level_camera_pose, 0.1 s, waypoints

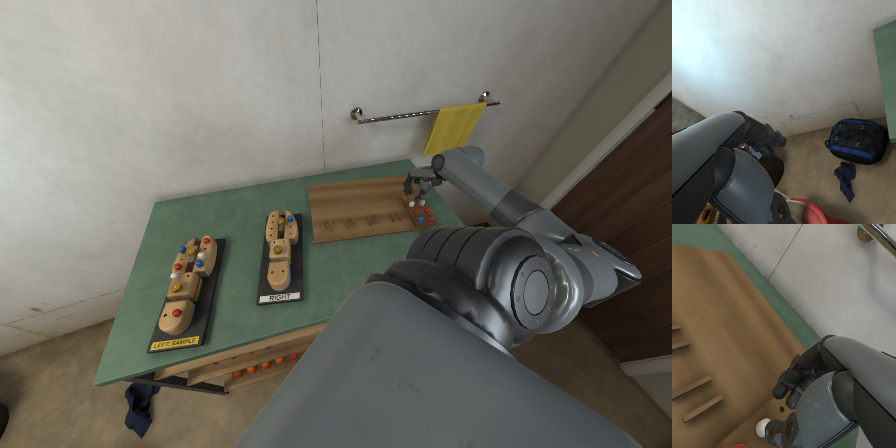R 278 548 597, 0 100 -1, -54 1 84, 21, tips 16 28 123, 25 66 124, 6 66 124, -13 40 66. L -559 272 -204, 0 100 0, 79 0 -61, 96, tips 17 13 122, 29 -106 123, 6 -107 125, -18 -107 121. Base. Head -52 50. Camera 629, 0 77 64, 100 0 0
R569637399500600499446501584021t500500500i500500500m500500500r500500500 L360568199500600500579500439096t500500500i500500500m500500500r500500500 B500500500 E500500

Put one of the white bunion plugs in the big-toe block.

R571639400500600499446501584021t500501500r500500499 E503500
